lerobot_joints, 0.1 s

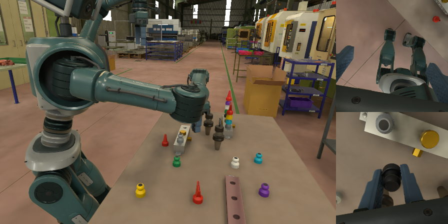R joints 79 28 -81 92 -100 94 -119, 483 -105 94, -1 -1 -100, -2 100 -1, 26. L joints 157 39 -115 107 -37 98 -120, 314 160 416, 0 0 -100, 0 -100 0, 110. Torso joints 422. Base. Camera 108 -860 457, 30 89 -34, 95 -31 2
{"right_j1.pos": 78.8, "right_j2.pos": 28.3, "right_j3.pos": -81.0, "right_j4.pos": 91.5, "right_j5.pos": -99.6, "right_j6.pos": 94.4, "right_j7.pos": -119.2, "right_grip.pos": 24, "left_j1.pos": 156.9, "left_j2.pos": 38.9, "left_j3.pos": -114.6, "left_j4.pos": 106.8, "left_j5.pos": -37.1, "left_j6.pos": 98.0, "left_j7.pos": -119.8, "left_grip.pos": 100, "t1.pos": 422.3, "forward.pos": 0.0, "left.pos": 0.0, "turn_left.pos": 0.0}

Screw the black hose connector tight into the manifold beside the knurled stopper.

{"right_j1.pos": 80.6, "right_j2.pos": 19.4, "right_j3.pos": -82.4, "right_j4.pos": 85.6, "right_j5.pos": -99.2, "right_j6.pos": 94.3, "right_j7.pos": -135.0, "right_grip.pos": 1, "left_j1.pos": 156.9, "left_j2.pos": 38.9, "left_j3.pos": -114.6, "left_j4.pos": 106.8, "left_j5.pos": -37.1, "left_j6.pos": 98.0, "left_j7.pos": -119.8, "left_grip.pos": 100, "t1.pos": 422.3, "forward.pos": 0.0, "left.pos": 0.0, "turn_left.pos": 0.0}
